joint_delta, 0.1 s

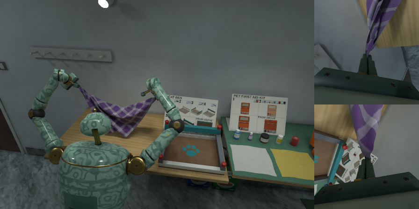R joints 159 44 -86 84 -129 123 -133, 614 -275 1171, 64 -1 -77, 58 66 48, 2. L joints 162 48 -79 83 -132 125 -138, 585 305 1228, 74 -5 -67, -50 63 -59, 2. Torso joints 94. Base. Camera -599 -469 1834, 85 14 -51, 16 -99 0

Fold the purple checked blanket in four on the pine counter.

R515510511451482472432498 L491485485456490469453498 T499 B500500500
